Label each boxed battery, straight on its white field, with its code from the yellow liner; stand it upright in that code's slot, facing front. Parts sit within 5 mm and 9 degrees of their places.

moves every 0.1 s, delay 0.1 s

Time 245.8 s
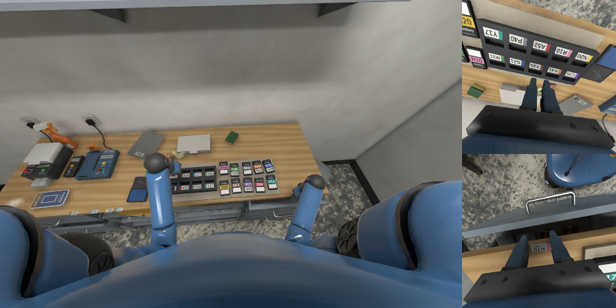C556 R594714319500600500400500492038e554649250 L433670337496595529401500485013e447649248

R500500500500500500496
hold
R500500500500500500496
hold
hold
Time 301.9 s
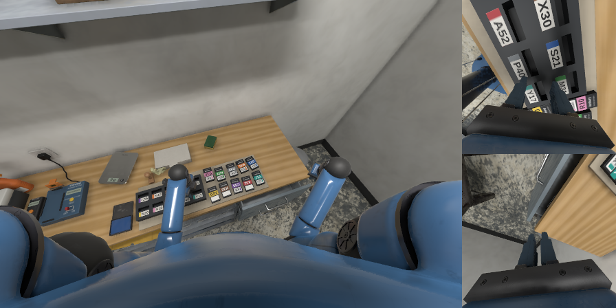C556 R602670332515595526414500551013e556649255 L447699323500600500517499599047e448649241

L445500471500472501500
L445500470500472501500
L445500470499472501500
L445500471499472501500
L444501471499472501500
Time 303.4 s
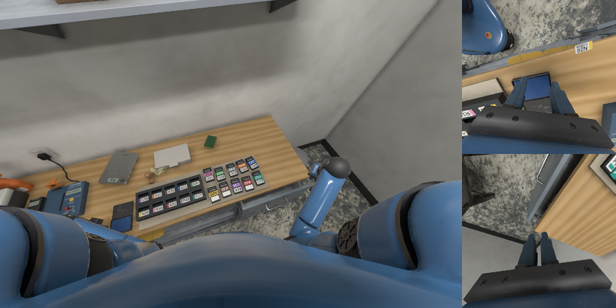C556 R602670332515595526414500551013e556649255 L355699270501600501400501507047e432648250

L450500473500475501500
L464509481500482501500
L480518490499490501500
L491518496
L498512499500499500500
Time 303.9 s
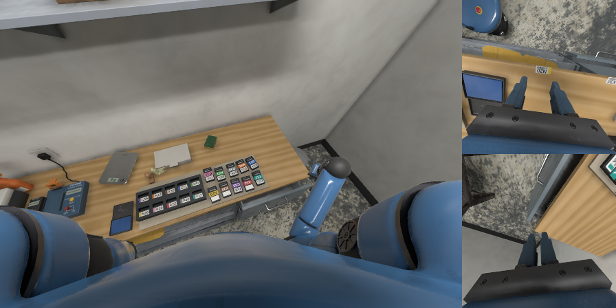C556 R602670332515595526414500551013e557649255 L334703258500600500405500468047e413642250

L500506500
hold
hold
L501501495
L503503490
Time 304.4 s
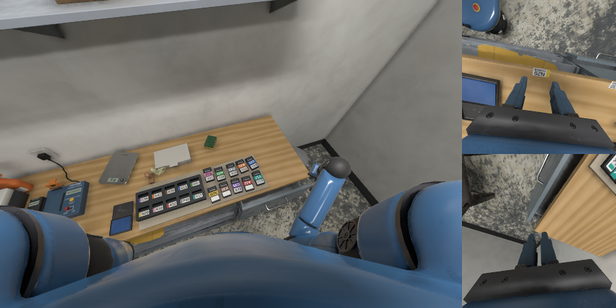C556 R602670332515595526414500551013e556649255 L333706258500600500405500467047e412642249

L505504483
L506506478
L505509480
L503512486
L502512494
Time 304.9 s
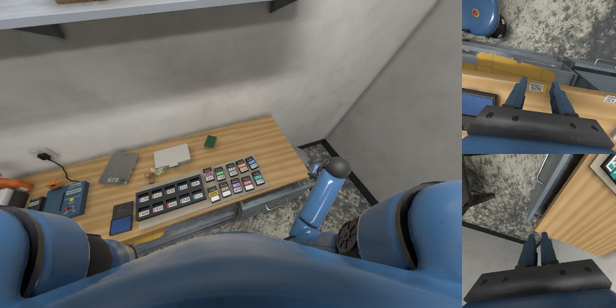C556 R602670332515595526414500551013e556649255 L335710249500600500405500467047e415643247

L500510500
L499505504
L498501505
L498499504
L499499503
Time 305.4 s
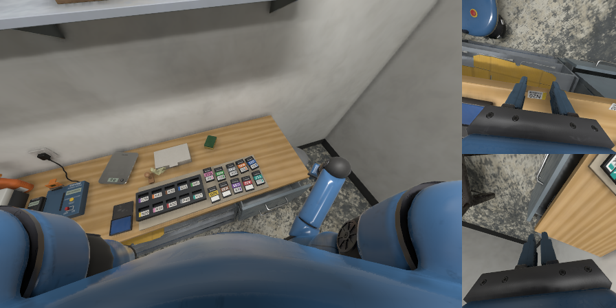C556 R602670332515595526414500551013e556649255 L335714249500600500405500467047e414643246

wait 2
L500500500
hold
L500500500500500501495
hold
L500500500500500500500
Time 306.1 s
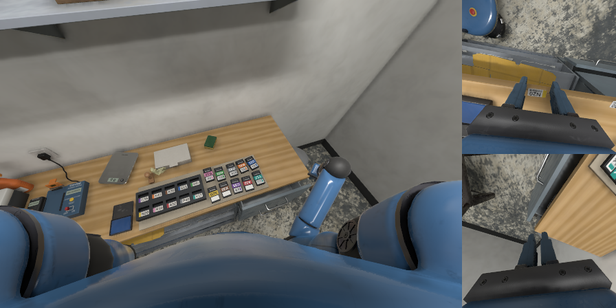C556 R602670332515595526414500551013e556649255 L335714250500600500405500467047e414643247

L500499500
hold
L500500500500500500495
hold
L500500500500500500495
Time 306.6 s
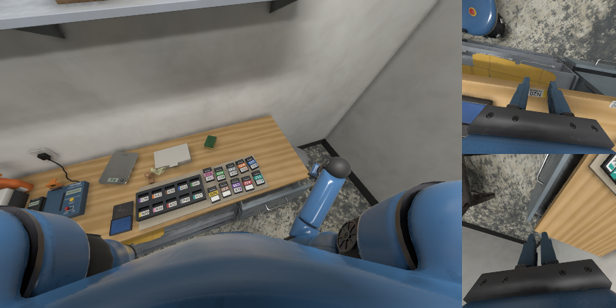C556 R602670332515595526414500551013e556649255 L335714250500600500405500467038e414643247

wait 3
L500500500500500500505
hold
hold
L501500500
L502499500
L503497500
L502493501
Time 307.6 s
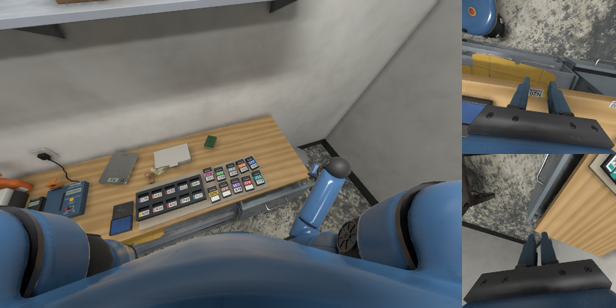C556 R602670332515595526414500551013e557649255 L335714250500600500405500467037e415643247

L499487505
L497481510
L495480514
L496482515500501500500
L501489516500504500500
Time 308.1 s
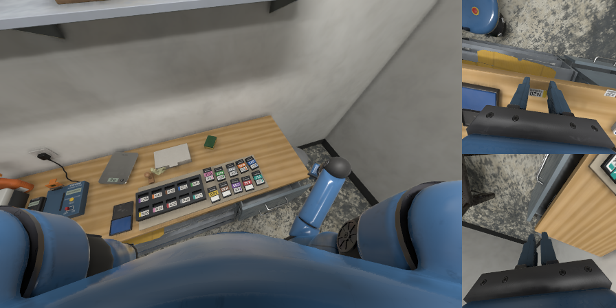C556 R602670332515595526414500551013e556649255 L334706254499600500405499467037e414643248

L509496520500508499500
L518499532500515500500
L526499545500522500500
L531499552500525500500
L531498554501526500500
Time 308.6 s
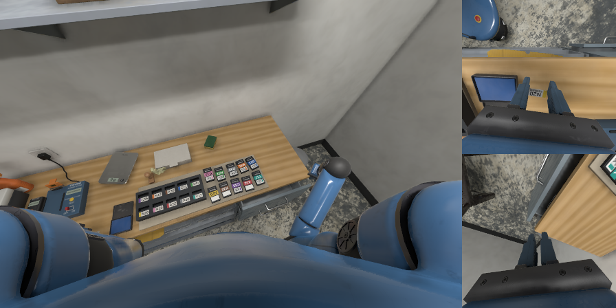C556 R602670332515595526414500551013e557649255 L341703269499600499401499490037e420645252

L530498554501526499500
L529497552500525499500
L526493544500522500500
L523489535501519500500
L532491531501520499500
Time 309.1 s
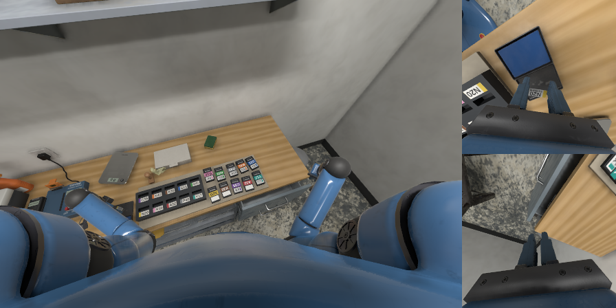C556 R602670332515595526414500551013e556649255 L356701296500600499406500533037e427646258

L544495531500524499500
L551498531500528500500
L554498532500529500500
L556499531501530499500
L557500529501530499500
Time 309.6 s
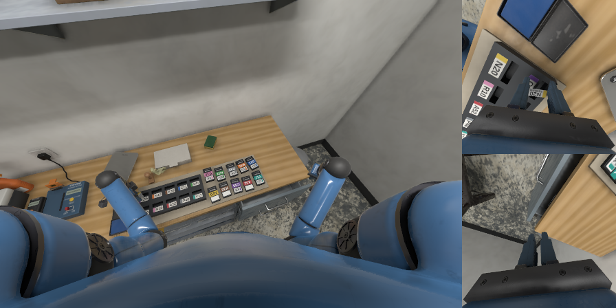C556 R602670332515595526414500551013e556649255 L381698315499600499434500575037e436648258

L558500524500531499500
L560499520500532499500
L562499515500532499500
L563500509500532499500
L563500504501533499500
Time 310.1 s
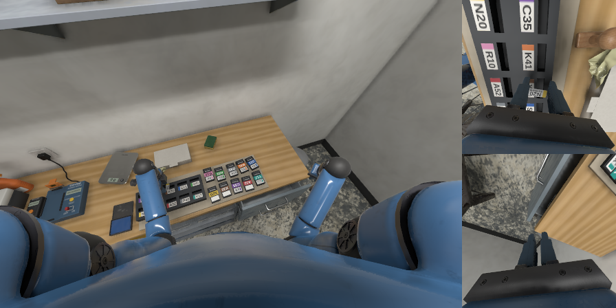C556 R602670332515595526414500551013e556649255 L414698328499600499488501599037e444649255

L564501499501533499500
L564501494500534499500
L562501489500535499500
L561502483500536499500
L560503478500536499500
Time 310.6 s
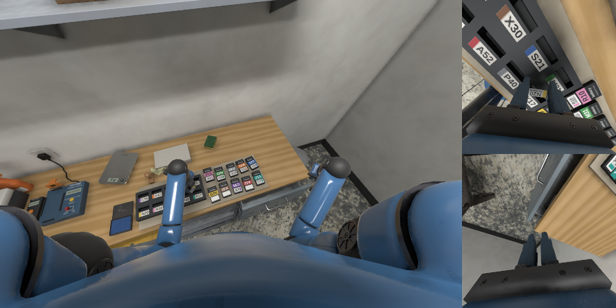C556 R602670332515595526414500551013e556649255 L445698328499600500545500589037e447649248

L556503475500534499500
L551502476500531499500
L538502482499524499500
L524501489499515499500
L511501496500507499500
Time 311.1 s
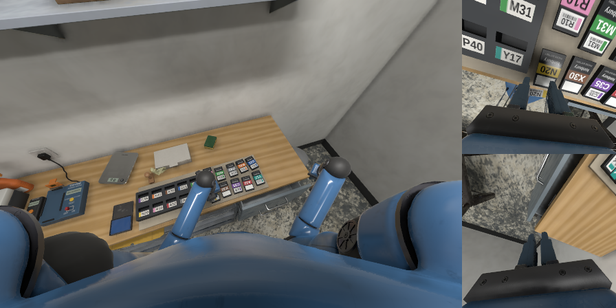C556 R602670332515595526414500551013e556649255 L477699315499600500591501542037e446649242

L503500499
L500500500500500500500
hold
L500500501
L499502504
L497506508
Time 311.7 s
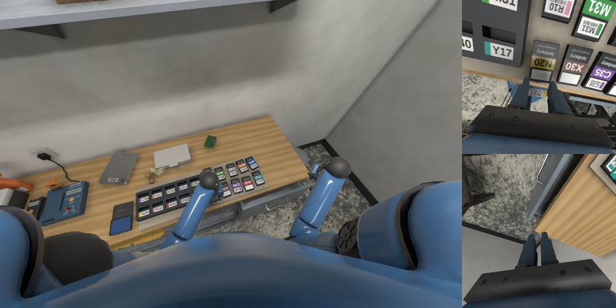C556 R602670332515595526414500551013e556649255 L480700314500600500593500536037e446649242

L496510514500499500500
L495513516
L496512511
L498509504
L500505501
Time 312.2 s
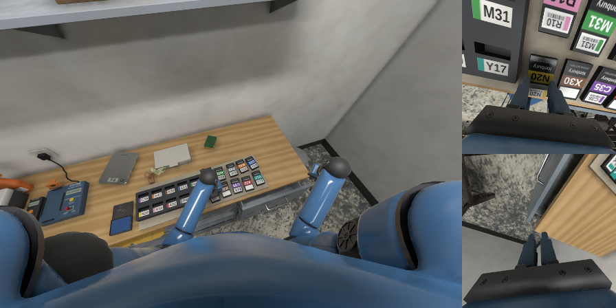C556 R602670332515595526414500551013e556649255 L478704320500600500593500537037e448649246

L500502500
hold
hold
hold
L500500500500500500510
L500500499500500500508
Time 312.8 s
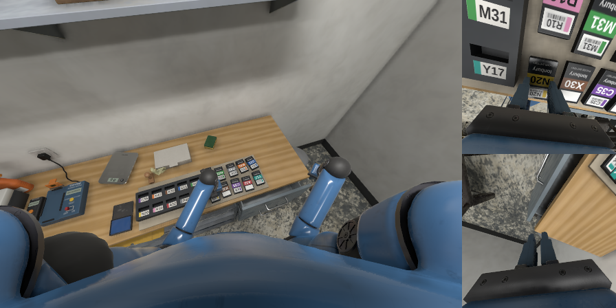C556 R602670332515595526414500551013e556649255 L478707321500600500593500537037e448649247

hold
L500500500
hold
hold
hold
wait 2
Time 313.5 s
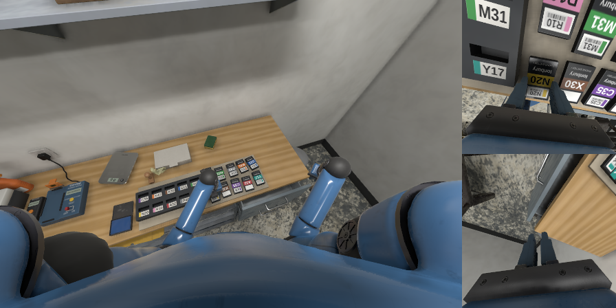C556 R602670332515595526414500551013e556649255 L478707321500600500593500537045e448649247

L500498500
L500496499500500500468
L502496495
L503497491
L503499491
L503500493
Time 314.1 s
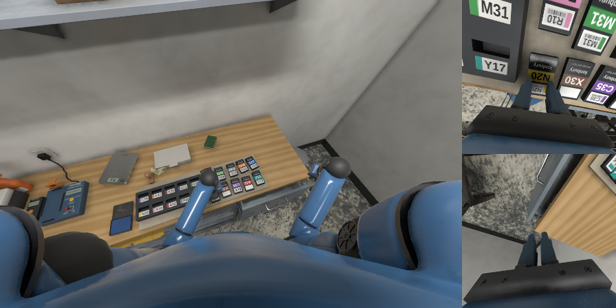C556 R602670332515595526414500551013e556649255 L478705319500600500593500537023e447649245

L502500496
hold
hold
L500501500
L500503500
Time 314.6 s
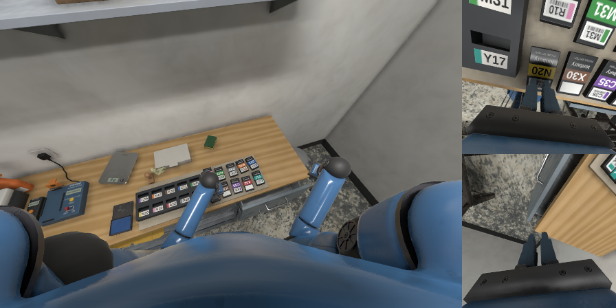C556 R602670332515595526414500551013e556649255 L479705317500600500593500537013e447649244

L500505500
L500505500
L500503500
L499504500
hold
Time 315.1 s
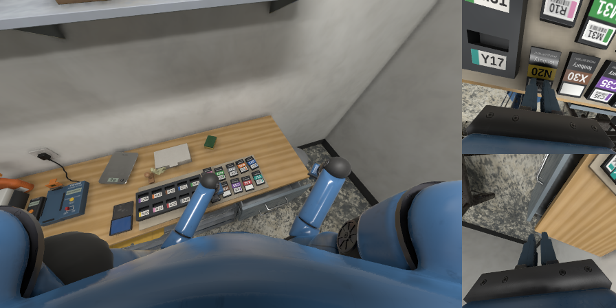C556 R602670332515595526414500551013e556649255 L479707317500600500593500537013e447649244

hold
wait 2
L500502500
L500499500
L500493500
L500487500
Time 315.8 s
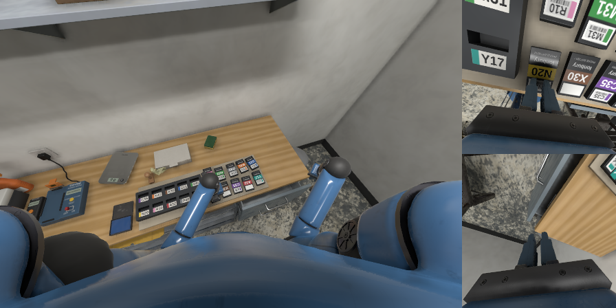C556 R602670332515595526414500551013e556649255 L479706317500600500593500537013e447649244

L500483499
L500483499
L500489500
hold
hold
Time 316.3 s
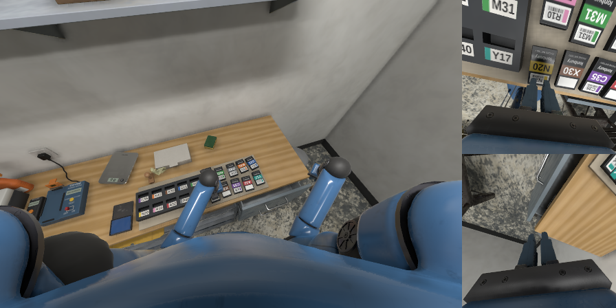C556 R602670332515595526414500551013e556649255 L479699317500600500593500537013e447649244

hold
L493499502500495500534
L485498504500488500500
L473496507500478500500
L462494511500469500500
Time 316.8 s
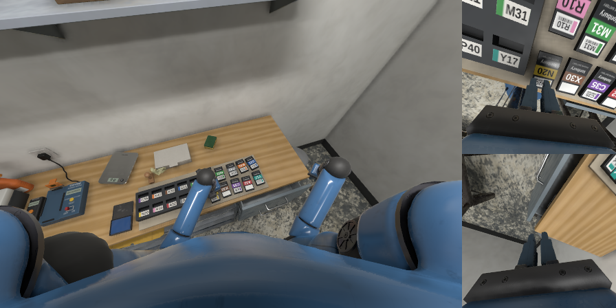C556 R602670332515595526414500551013e556649255 L474699318500600500587500549013e447649244

L455494514500464500500
L452494515500461501500
L451493515500460501500
L450492515500460501500
L450493515500460501500
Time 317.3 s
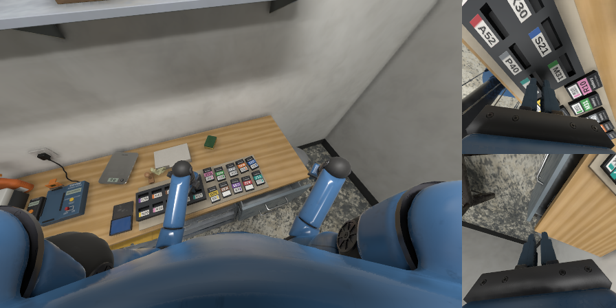C556 R602670332515595526414500551013e556649255 L449695326500600500534500594018e448649246

L450493515500460501500
L450493515500460501500
L450493515500460501500
L451492516500460501500
L451492516500460500500
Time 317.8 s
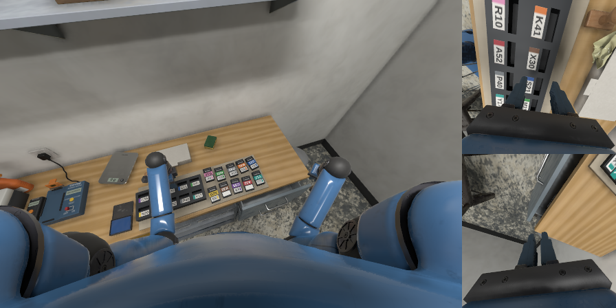C556 R602670332515595526414500551013e556649255 L421691333500600500459500591047e444648257

L450493515500460500500
L451493515500461501500
L454493514500463501500
L458493512500466501500
L469495509500475501500
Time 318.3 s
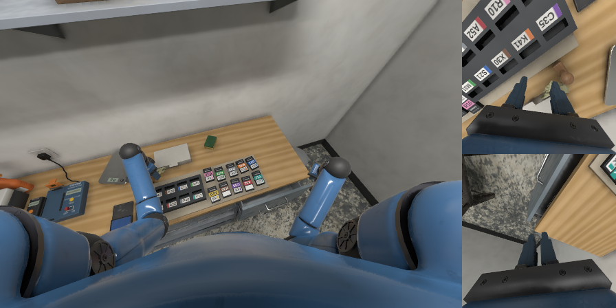C556 R602670332515595526414500551013e556649255 L395688341501600500408501539047e434644271

L481497506500485501500
L492498502500493501500
hold
L501499500501500500500
hold
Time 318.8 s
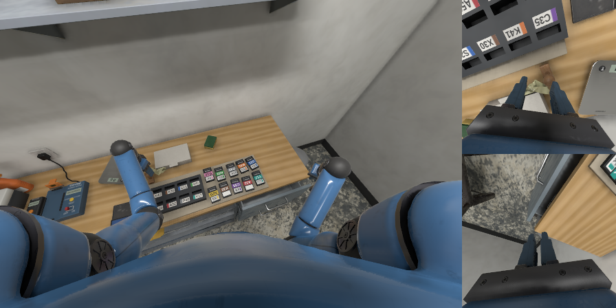C556 R602670332515595526414500551013e556649255 L388686343500600499402500519047e429642276

L500500500500500500500
hold
B500503502
L500500500 B499508504
B498513507
B497518510
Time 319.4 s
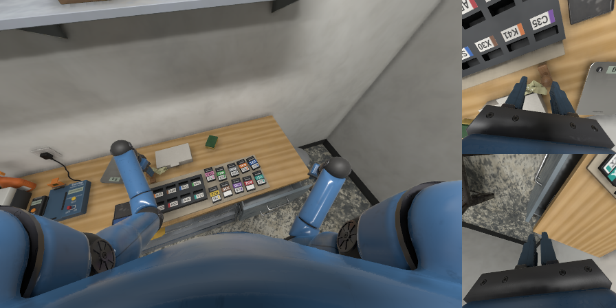C556 R601671332515596526414500551013e556649255 L387686343499600500402499519047e428642276

B497524514
B496529516
B495533518
B494537521
B494541523
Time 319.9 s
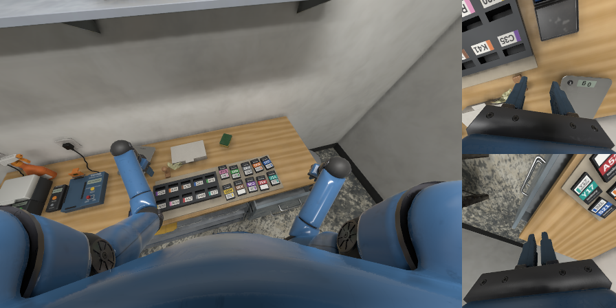C556 R602671332515596526414500551013e558649254 L387687343500600500402500519047e431642277

B493545525
B492548527
B492550529
B492552530
B492554530
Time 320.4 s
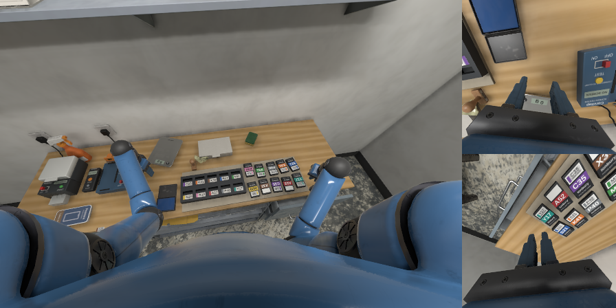C556 R602670332515595526414500551013e560649255 L388687343500600500402500519047e432642277

B491556531
B491556532
B491556532
B491556531
B491555531
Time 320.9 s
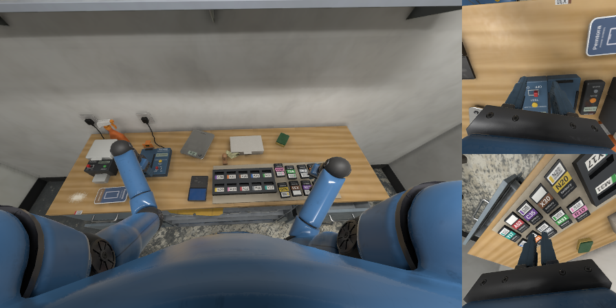C556 R602670332515595526414500551013e560649255 L388687343500600500402500519047e433642278

B491554531
B492552530
B492550528
B493547526
B493543524
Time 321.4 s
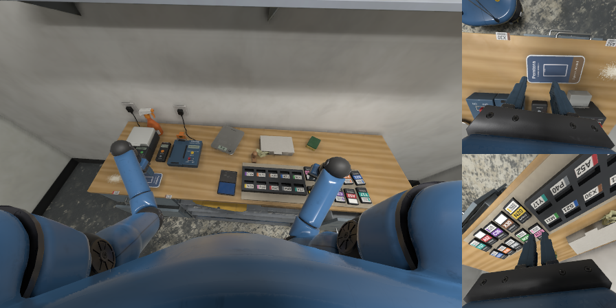C556 R602670332515595526414500551013e557649255 L388687343500600500402500519047e429642276

B494540523
B495536521
B496532518
B496527515
B496522512
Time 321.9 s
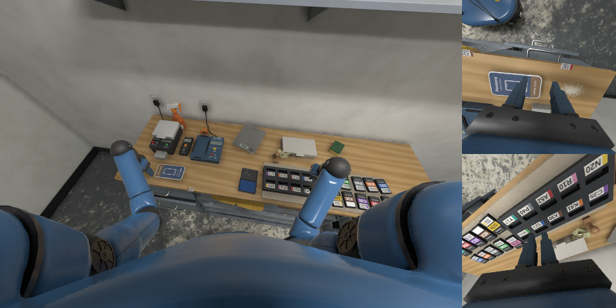C556 R602670332515595526414500551013e559649255 L388687343500600500402500519047e431642277

B497517509
B499511507
B500506504
hold
hold
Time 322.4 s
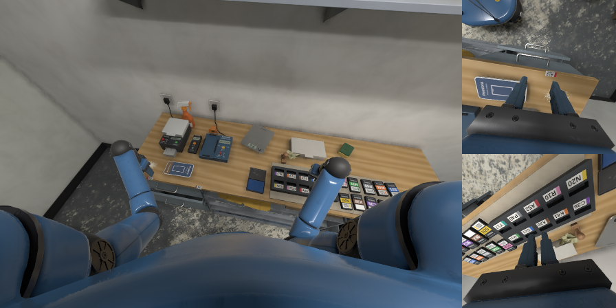C556 R602670332515595526414500551013e557649255 L388687343500600500402500519047e429642276

hold
hold
hold
hold
hold
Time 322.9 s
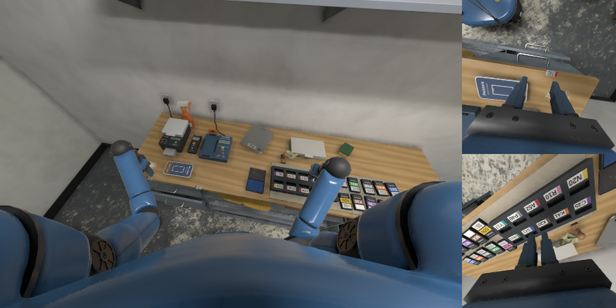C556 R602670332515595526414500551013e556649255 L388687343500600500402500519047e429642276

hold
hold
L498504502
L495511504
L490521509
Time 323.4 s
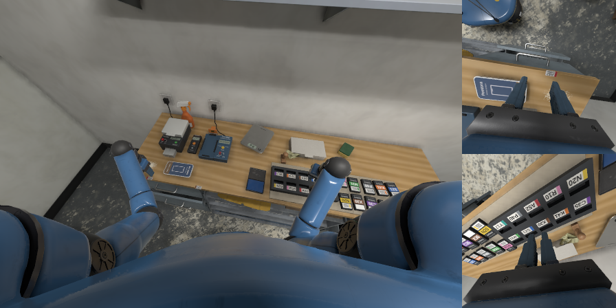C556 R602670332515595526414500551013e556649255 L387688344500600500402500519047e428642277

L486529513
L485533515
L486532514
L489523510
L493513506
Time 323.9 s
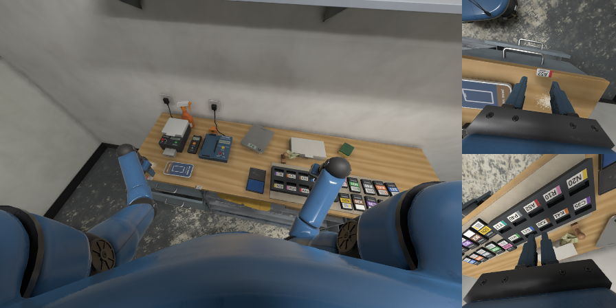C556 R602670332515595526414500551013e556649255 L380704351500600499402500519047e423637283

L497506503
L499501500500499500500
hold
hold
L499502494
